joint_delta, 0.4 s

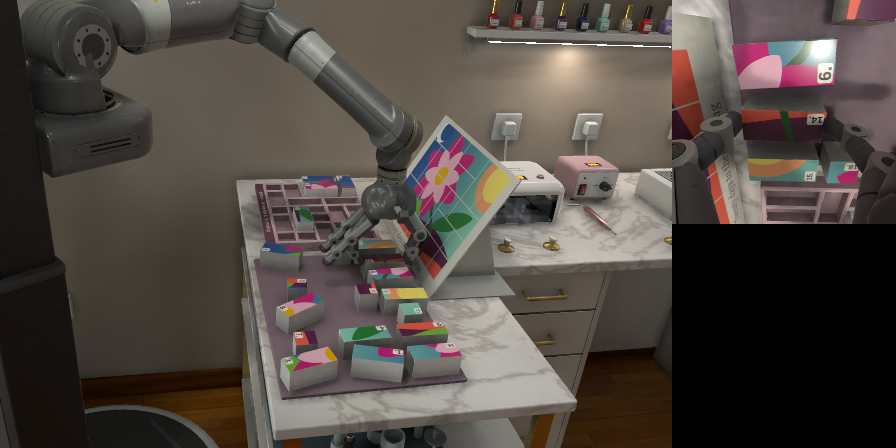R joints -10 85 -62 92 65 73 115, 549 -307 53, 1 0 -100, -81 58 -1, 84, tips 0 -56 176, 30 125 157, 0 52 178, -30 122 159. Torso joints 866. Base. Camera -403 -1050 717, 66 61 -44, 70 -71 6

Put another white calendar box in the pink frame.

R500500500500500500500482t500510500i500493506m500485499r500494505
